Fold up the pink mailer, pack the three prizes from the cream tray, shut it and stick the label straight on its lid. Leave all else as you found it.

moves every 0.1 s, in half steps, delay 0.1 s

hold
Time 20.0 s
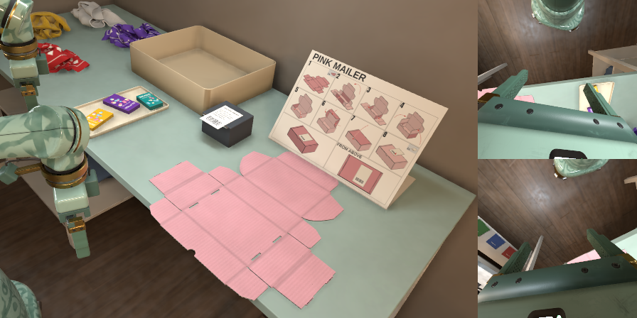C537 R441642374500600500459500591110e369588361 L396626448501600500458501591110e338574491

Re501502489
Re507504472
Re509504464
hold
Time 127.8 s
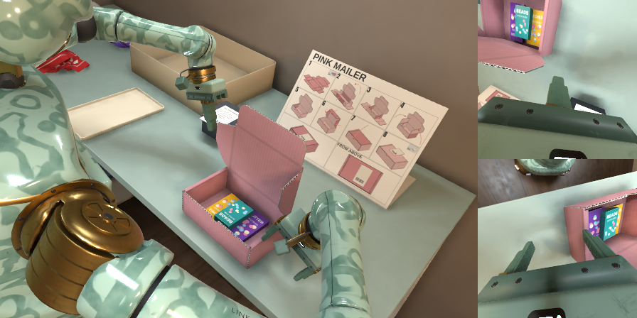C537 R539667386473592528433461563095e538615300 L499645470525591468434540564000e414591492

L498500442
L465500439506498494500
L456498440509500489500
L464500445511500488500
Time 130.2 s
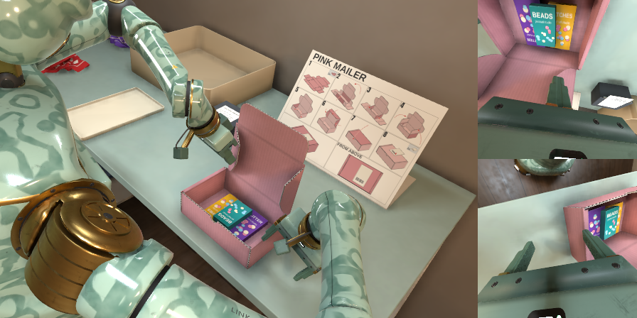C537 R539667386473592528433461563095e538615300 L508643435545587522443509582000e439578477

L497466485513530519512
L507462488513532517500
L509462489514532515507
L509464492514532515500
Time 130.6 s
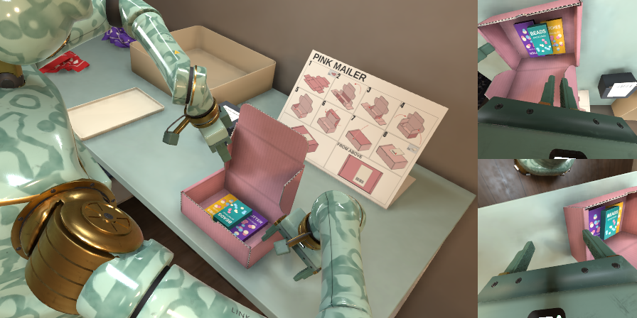C537 R539667386472592528433461563095e538615300 L506636431538591520462496592012e440572475

L509464489514532515507
L509464489514530515500
L509464492514530515508
L509462492514532515500
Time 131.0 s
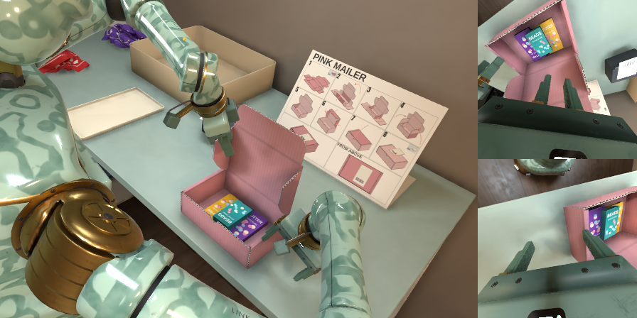C537 R539667386473592528433461563095e538615300 L507628429532592522485483597026e442567471

L509462492514532515507
L509462492514530515500
L511464492514530515507
L514468499515532513500
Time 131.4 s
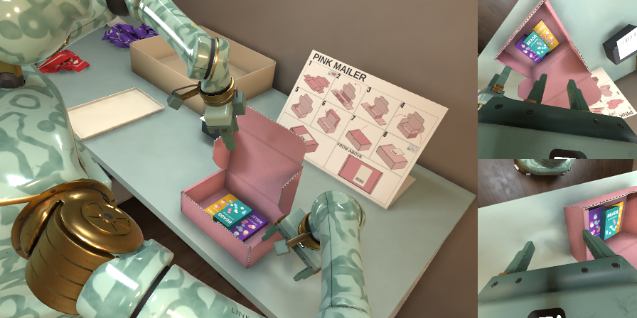C537 R539667386473592528433461563095e538615300 L509620427528593525509472596041e445563466

L518474508514534512505
L522478517512534511500
L527482522509534512504
L528484523508534509500
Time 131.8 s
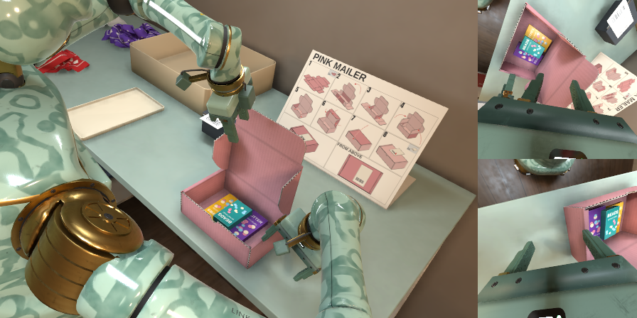C537 R539667386473592528433461563095e538615300 L512614428526593527534465587053e446562463

L529486526508534509505
L529500526508534509500
L527518525508530509503
L523544520506518506500
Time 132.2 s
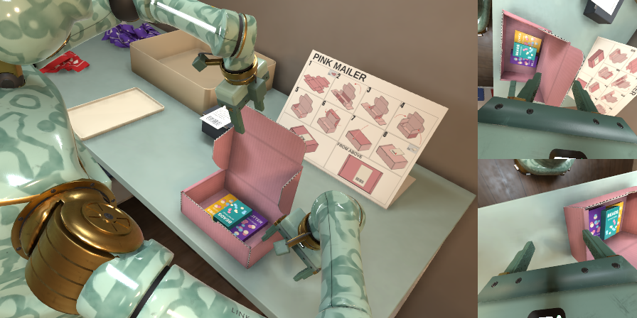C537 R539667386473592528433461563095e538615300 L518612433525593527557463573062e448565464

L516558516e511550509
L509544508501502498500
hold
L502502501
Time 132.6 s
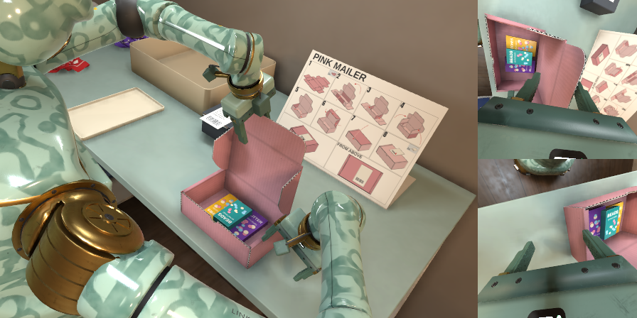C537 R539667386473592528433461563095e538615300 L521621436525593527564463567065e450574465

L500500500500500500460
hold
hold
L502502501
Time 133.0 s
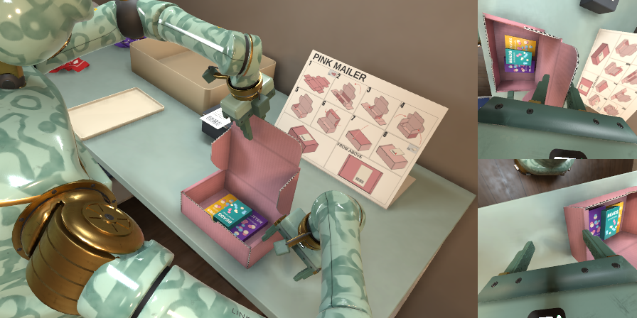C537 R539667386473592528433461563095e538615300 L521621436526593527564463567025e450574465

L502502501500498500475
hold
hold
hold
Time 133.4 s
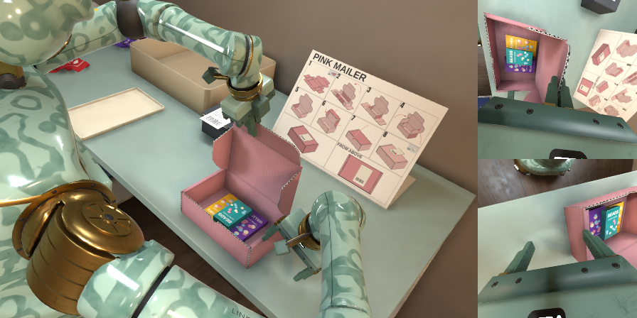C537 R539667386473592528433461563095e538615300 L521621436525593527564463567003e450574465

L503500504504500497500
L508500509512500491500
L514502515520500481500
L519504520528500475500
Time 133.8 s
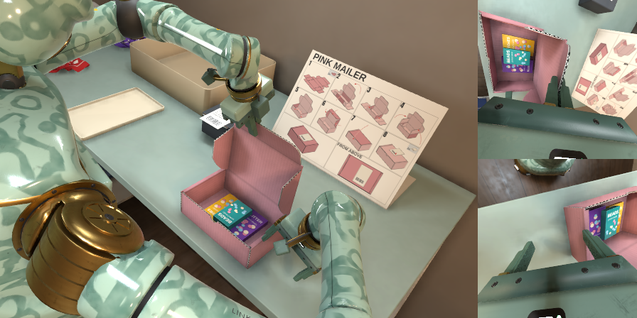C537 R539668386473592528433461564095e538615300 L522621437529591530562458566002e450574465

L519506520532500472500
L516508516533500470500
L514510515533500470500
L514512515532500472500
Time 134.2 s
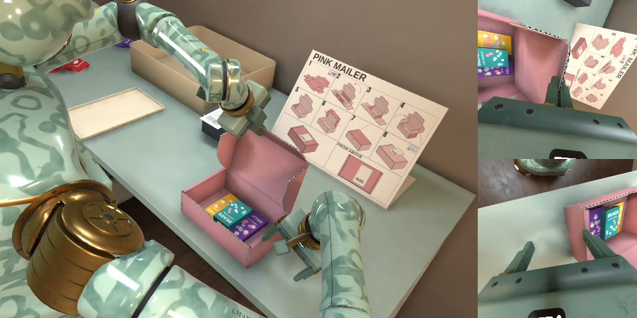C537 R539668386473592528433461564095e538615300 L525623440546575548551434554002e450575466

L514514515531500474500
L513514514531500474500
L510514510528500475500
L507510508518500485500
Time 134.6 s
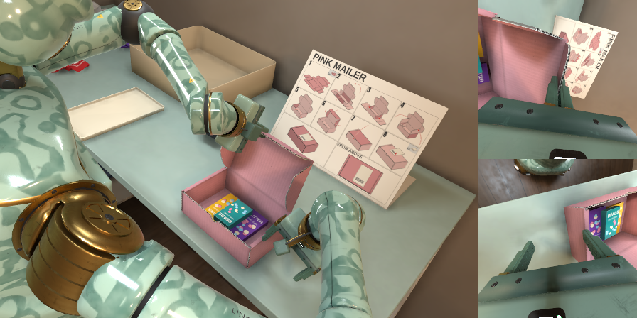C537 R539668386473592528433461564095e538615301 L527625442560552561536414538002e452577464

L504506505507500495500
hold
hold
L503504504502498501538
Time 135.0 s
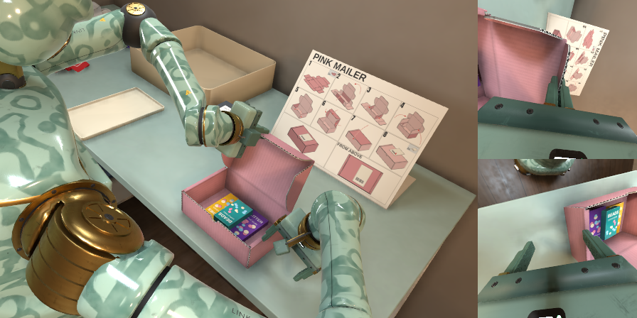C537 R539668386473592528433461564095e538615301 L527626443562546564531411533002e453578463

hold
hold
hold
L499498497499500502500
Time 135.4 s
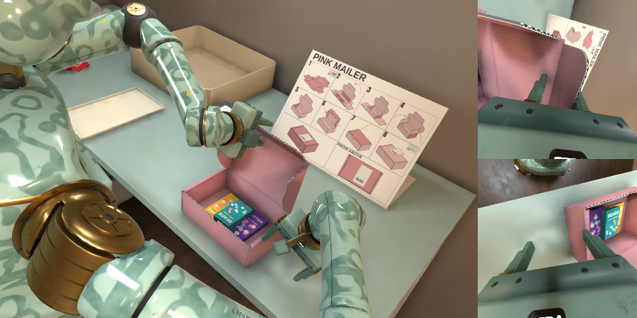C537 R539668386473592528433461564095e538615301 L527626443562545565531411533041e453578462

L485478478490500510500
R500522496 L470456456480500519500
L460440441476502523500
L460438441474502526500
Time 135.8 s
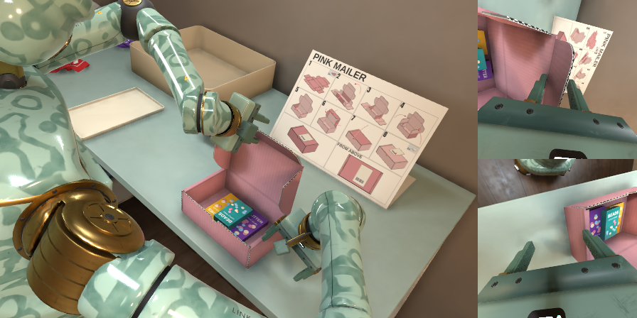C537 R539668386473592528433461564095e538615300 L523620437558556560539417540040e452574462

L478444465473500528500
L499454490472500530504
L513462510470500529500
L521466519471500527505
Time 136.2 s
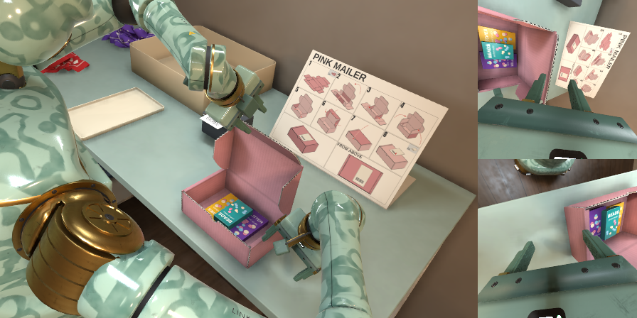C537 R539668386473592528433461564095e538615300 L519609431545576546554435554044e450565461

L537486528473500528500
L552510534474500526500
L553544523478500522500
L540564502482500515506
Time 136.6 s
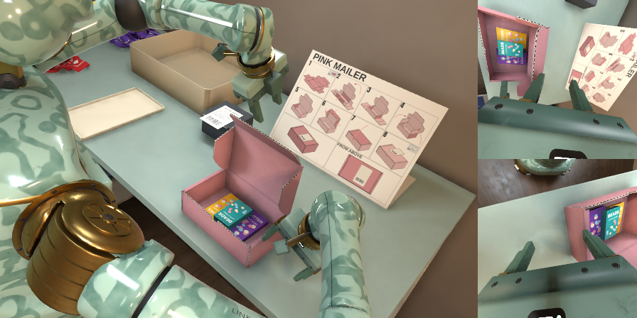C537 R539668386473592528433461564095e538615300 L528607436528591530564459565050e452568460

L509556468487500511500
L478536442490500510505
L455530433490500510500
L449540439489500512500
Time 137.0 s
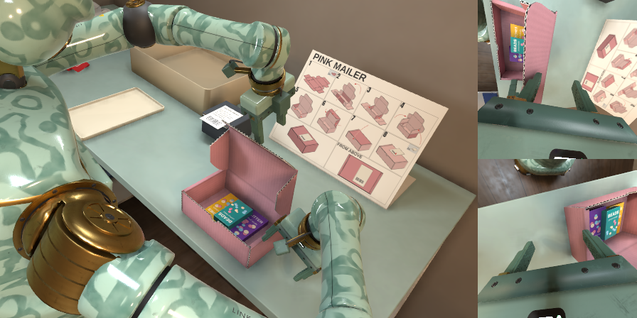C537 R539668386473592528433461564095e538615300 L527617429520596521567472568060e456574456

L448556445487498511500e501526510
L452564447488498509500
L458572453492500507500
L464578461
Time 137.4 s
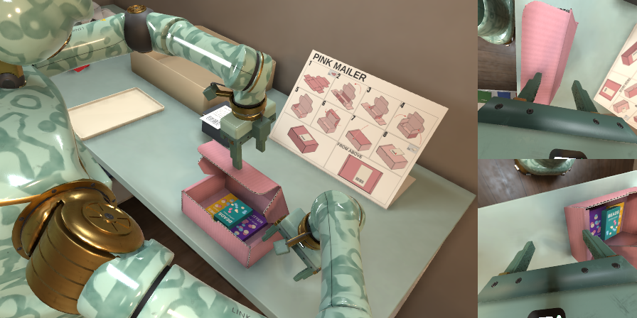C537 R539668386473592527433461564094e538615300 L517628418513598513569482570061e456578458

L476580473
L487576486
L498568499
L507560508
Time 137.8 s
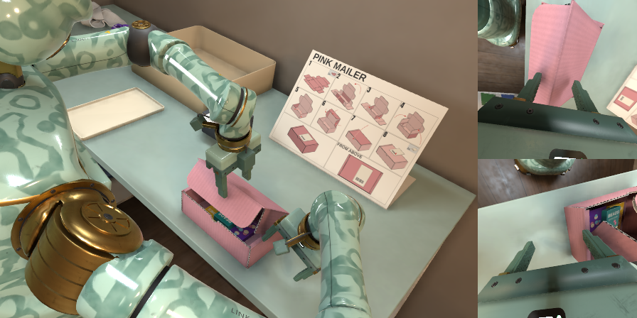C537 R539668386473592528433462564094e538615300 L512643412511599511569484570061e457587459

L511546513
L513534514
L511528513
L508526509504500497506
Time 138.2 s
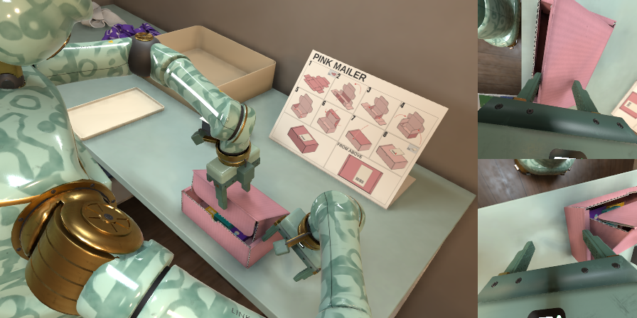C537 R539668386473592528434462564095e538615300 L513652413511599511569484571061e457593459

L507522508
L506520506503500499504
L503514504
L498510499501500498513
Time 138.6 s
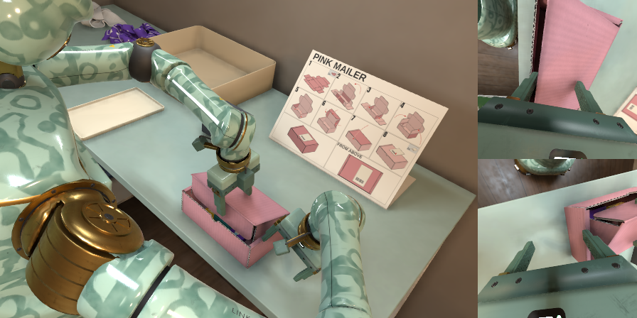C537 R539668386473592528433461564095e538615300 L513656414511599512569484570073e457596459

L492508493495500504500
L487506486489500512500
L486508485483500518500
L489510487479500520500
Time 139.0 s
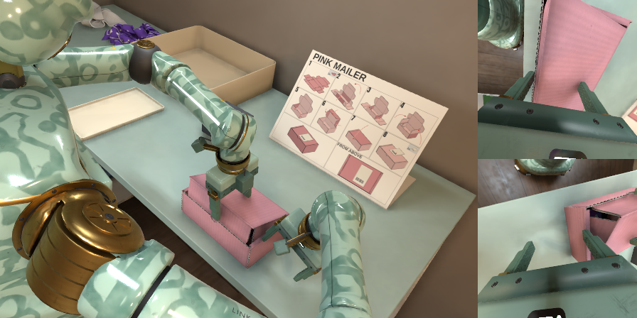C537 R539668386473592527433461564095e538615300 L511657412506600507570491571087e457597459

L492514493480500519500
L498514499484500516489
L503514504489500512500
L506510506
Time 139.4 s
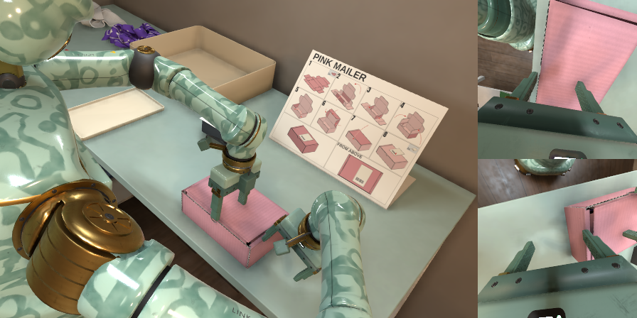C537 R539668386473592527433461564095e538615301 L510659411494600494570508571075e457600458

L508506507498500503500
hold
L503504504
hold
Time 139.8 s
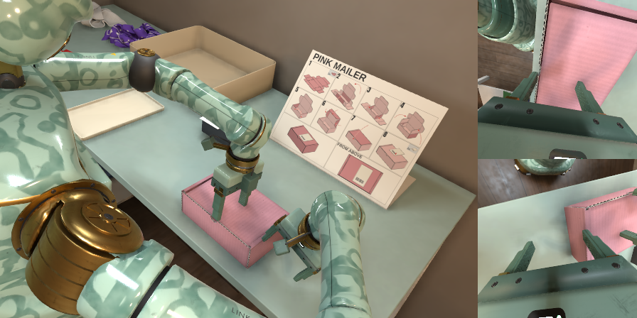C537 R539668386473592528433461564095e538615300 L511660411492599493570511571075e457602457

R500516496 L503498504
R500482496492496493500 L501466510502500497500
R501446498493492492500 L496432519506500494500e491458520
R503430504498480487500 L485428540514500487500
R503444504501470487495 L473450560522498481496
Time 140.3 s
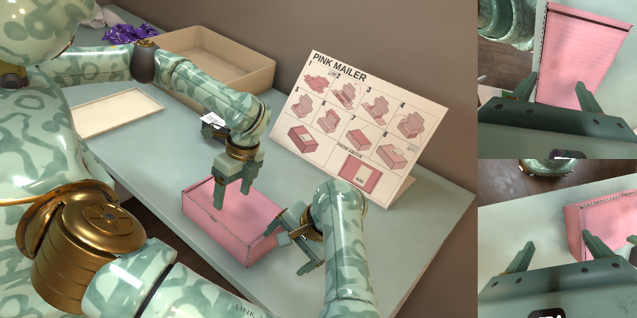C537 R540661386475594525430465562094e539613301 L511651414495600495570506571075e456597460

R506468506501462489500 L467478575527498476500
R508482507501460489493 L467492578528498475495
R508488507503462490500 L466498577528498475500
R506490506503462490493 L466498577529498473496
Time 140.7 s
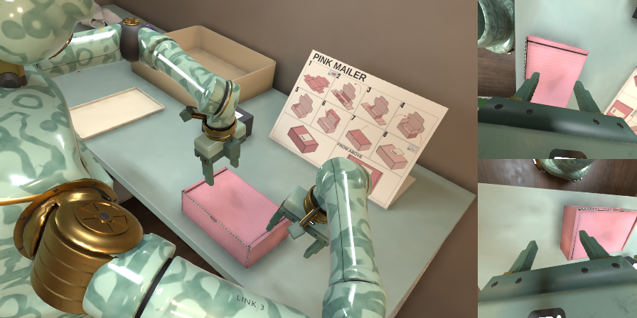C537 R541654387476595519413470540083e540609305 L504646429513598515568480571068e447590471

R506490506503462490500 L467498575528500475500e447500546
R506490506503460490494 L466498577530500476497e447504541
R508490507503462490500 L466498577530498476500
R508490507503462490494 L467496575528498475496
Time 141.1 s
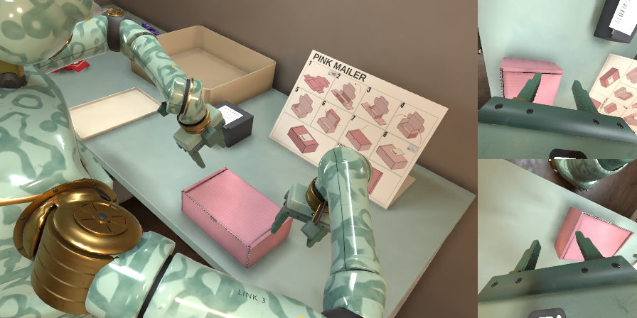C537 R542652388478596515404476514070e541609309 L497646445531589534561454565061e436590481

R506490506503462490500 L464496576528498475500
R506490506503462490494 L465496574528498475497
R509490505503462490500 L465494574531498474500
R508490507503462490494 L465494574531498474497
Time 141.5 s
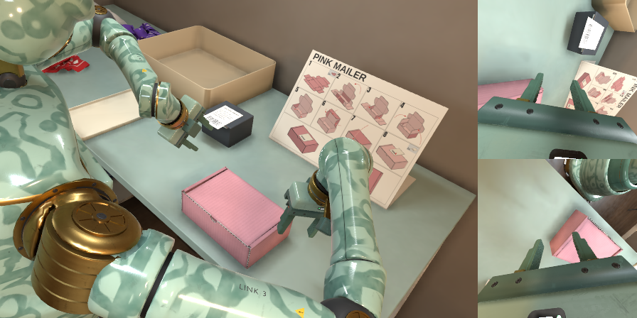C537 R544650389481597512403483486058e542609312 L490645461546573551549431554054e423591488

R508490507504462489500 L466498577528498475500
R508488507504462489494 L471506580528498475496
R508488507503462490500 L487526584524498477500
R508490507503462490493 L504548583521500482500
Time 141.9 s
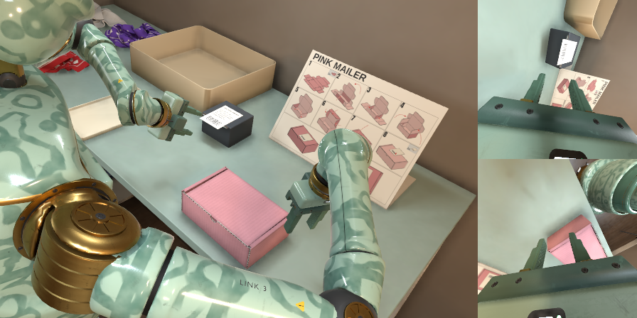C537 R546648391485598510409490459046e542609315 L484646478557551565534414539047e408597493

R508490507503462490500 L519558568513500489500e491522500
R508490507503462490490 L525556549
R508490507505466491500 L518534526
R507492504504472493500 L507514508500500500497
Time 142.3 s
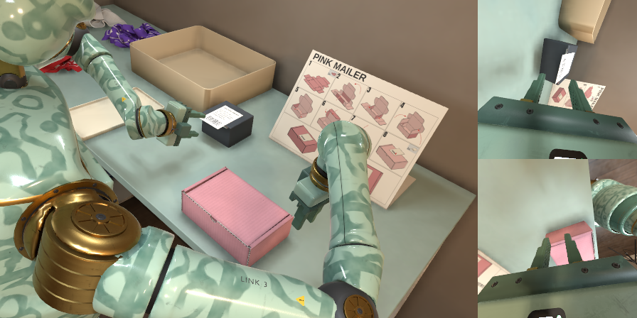C537 R548646392489599509424497436029e543609318 L488657491559542569528409532047e404602494

R502494501500484496500 L501500498500500500497
L501498498
hold
hold
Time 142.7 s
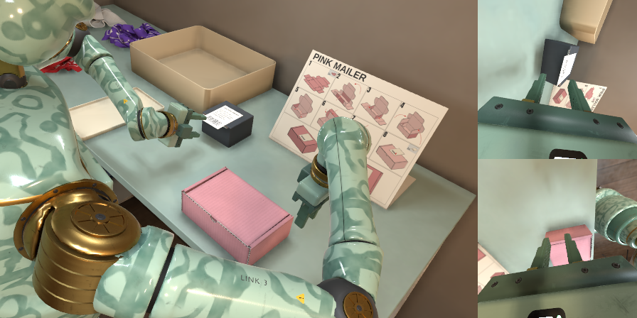C537 R548645393491599508430500428029e543609319 L488657491559542568528409532044e405602493

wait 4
R497498498 L499498497
hold
hold
hold
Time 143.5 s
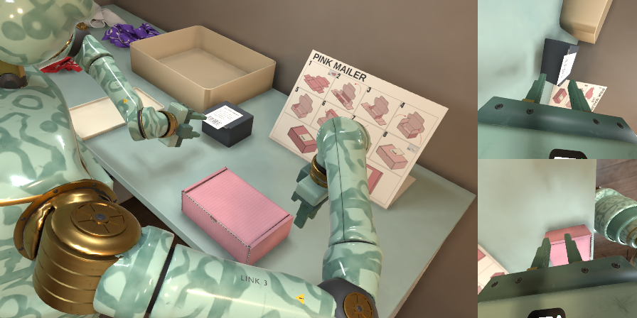C537 R548645393491599508430500428029e543609319 L488657491559542568528409532044e405602493

L517500523
L532500545
L536500550
L528500541e512486500
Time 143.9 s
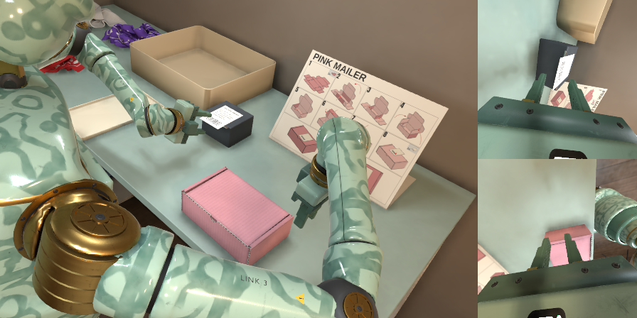C537 R548645393491599508430500428029e543609319 L492657497559542569528409532044e406601493

L515498522
hold
hold
L498500499500500500476
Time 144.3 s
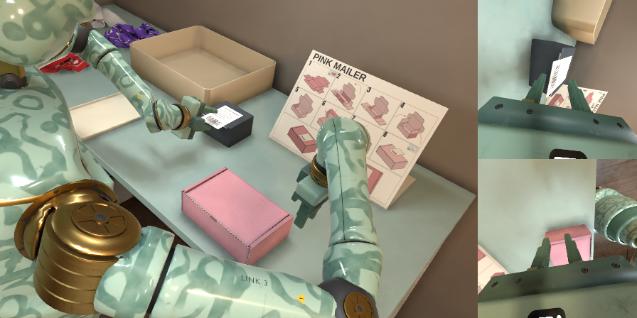C537 R548645393491599508430500428029e543609319 L495657501559542568528409532044e407600493

hold
R499500497
hold
L499498497500500500480
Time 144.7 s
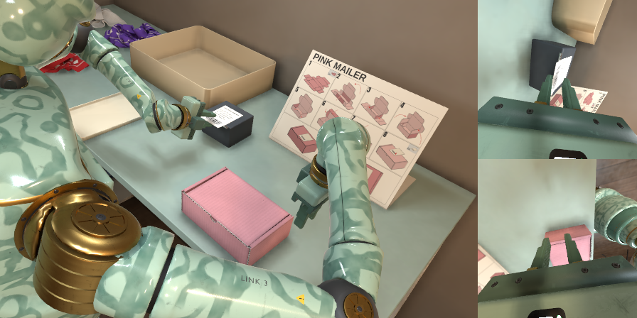C537 R548645393491599508430500428029e543609319 L495657501559542569528409532020e407600493

hold
L499496497
L499476497
L499448497
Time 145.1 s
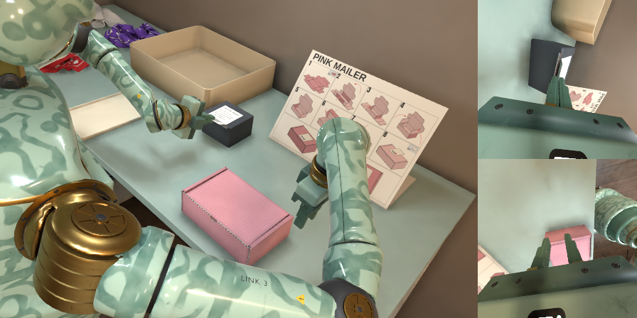C537 R548645393491599508430499428029e543609319 L495657501559542569527409532000e407600493

L499418493e485456506
L502402485e492446502
L513414457498500503500
L521438427495500504500
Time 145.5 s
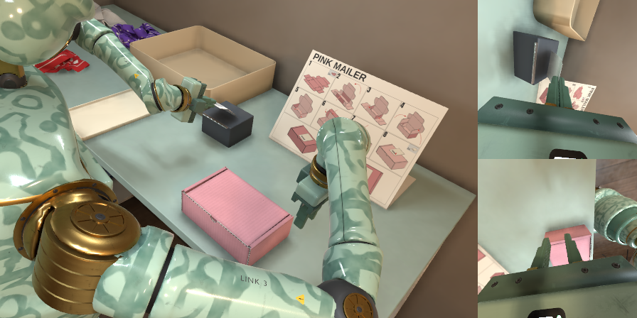C537 R548645392491599508430500428029e543609319 L496640499559543568528409532000e405592494

L526470402494502506500e567484483
L528492389492502507500e583492475
L529504388492502507500e589500468
L529504388493502505500e593502458
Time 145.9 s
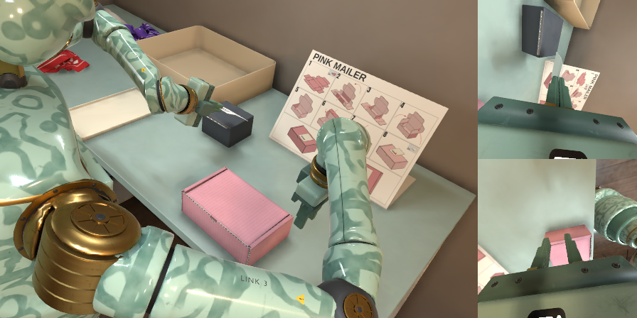C537 R548645392491599508430499428029e543609319 L501635478558549565533413536000e417588491

L527504387494502506500e592500451
Re499508502 L527506387493502508500e591498444
L527506387492502507500e586496438
L528504389492502507500e581494431
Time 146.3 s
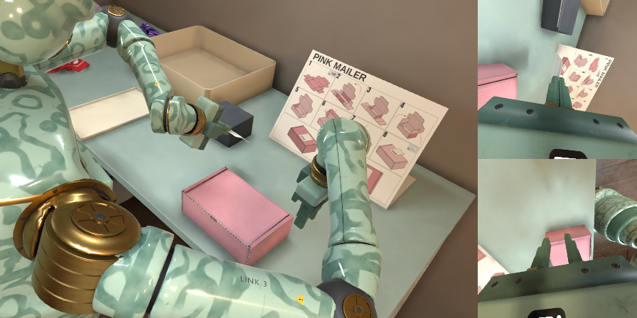C537 R548645392491599508430499428029e543609319 L507637455557555562537416540000e436588481

L526504388493502505500
L524506387493504505500
L526506388492504507500
L524504396493502508500
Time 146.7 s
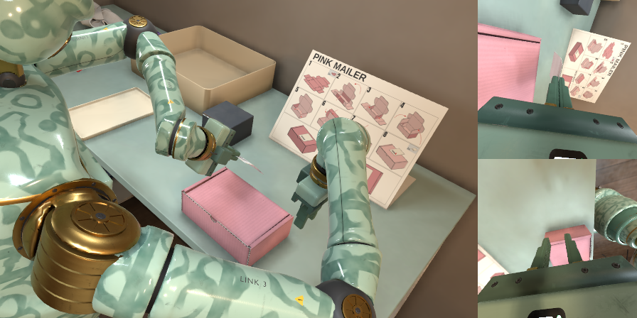C537 R548645392491599508430499428029e542610319 L512638435555559558541419543000e452587466

L519502414494502506500
L515502433
L509500464497502501500
L502500488
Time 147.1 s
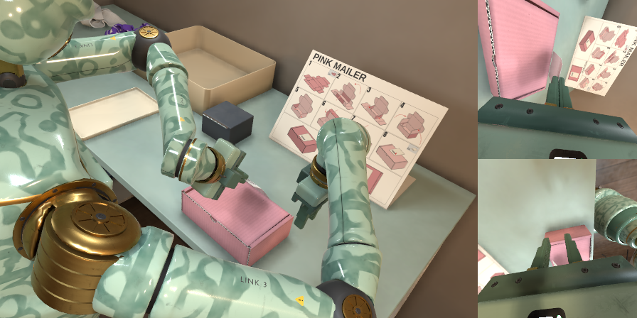C537 R548645392491599508430500428029e542610319 L516639415553564556545423545000e461586451

hold
hold
hold
hold
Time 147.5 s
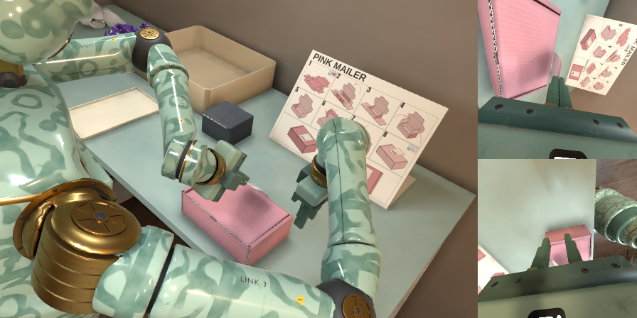C537 R548645392491599508430500428029e542610319 L517639415554564555545423546000e462586450

L495510497
L491522492
L486528488
R495500504 L484530484
R475504525 L482530483
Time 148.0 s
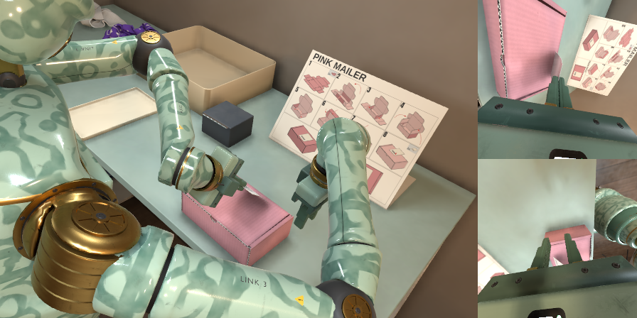C537 R548645392491599508430500428029e542610319 L515642414554564555545423546000e462588448

R449508549502500501500 L482532483
R431512565 L485536487e506526490
R426516571 L488542489
R425516572 L493540492
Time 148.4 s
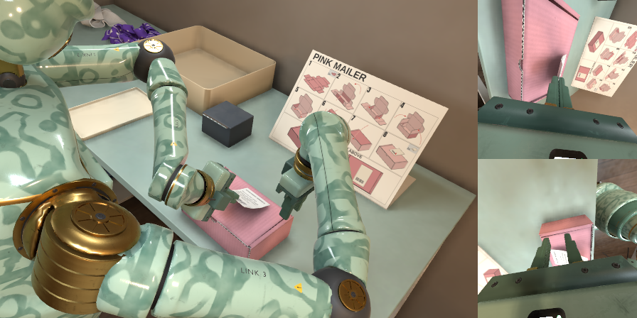C537 R539647401490599509430500428029e542611326 L512650410554564555545423546000e463591445

R426516571503498499500 L494532494
R435532558e477532556 L495518497
R451548541502500501500 L497506498499500502500
R472550521
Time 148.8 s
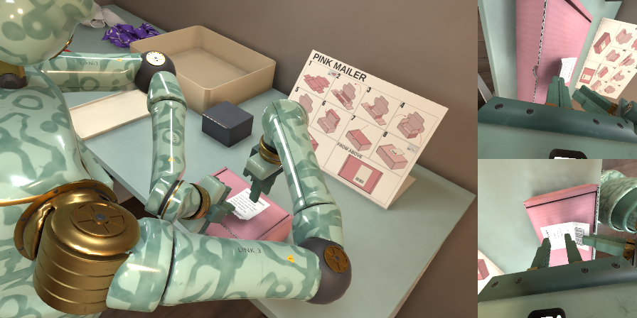C537 R525651415491599509431500428029e539615341 L511656409554564555545423546000e464596444

R487542507
R496528500
R499518497
R501510498
